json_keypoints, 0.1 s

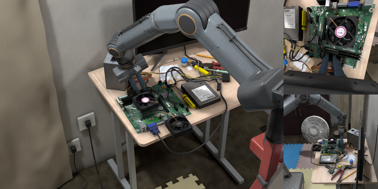R 747 164 23, -1 -29 -96, 6 96 -29, 17. Camera -564 814 1312, 67 -33 -67, -48 -88 -4
{"arm": {"points": [748.9, 198.9, 138.2, 746.1, 146.7, 28.6, 748.3, 182.1, 18.0]}}

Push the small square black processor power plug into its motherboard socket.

{"arm": {"points": [748.8, 199.9, 134.0, 746.2, 147.6, 24.4, 748.3, 183.0, 13.8]}}
